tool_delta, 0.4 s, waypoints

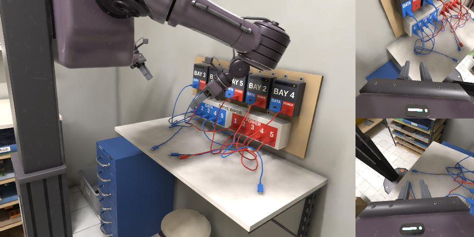R 73 251 934, -68 71 17, 24 0 97, 26. L -129 214 1266, 61 79 -9, -14 0 -99, 26. Base. Camera 453, 2 31 95, 100 -5 0

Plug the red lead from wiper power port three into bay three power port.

R489467506534501466500 L500500500 B500500500
